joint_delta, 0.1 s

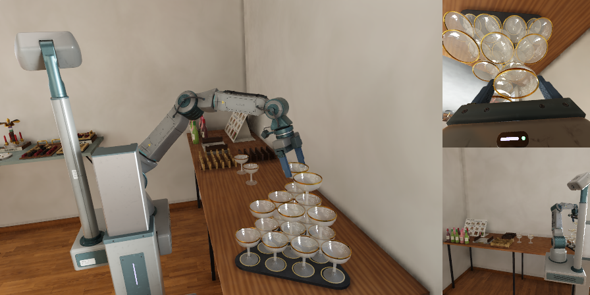R joints 79 41 -57 71 30 66 13, -191 -594 320, -26 -21 -94, 60 -80 2, 89. Torso joints 510. Base. Camera -1075 -177 729, 93 -17 -31, -20 -98 -6

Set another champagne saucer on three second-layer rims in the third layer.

R500500500501500498500511 B500500500
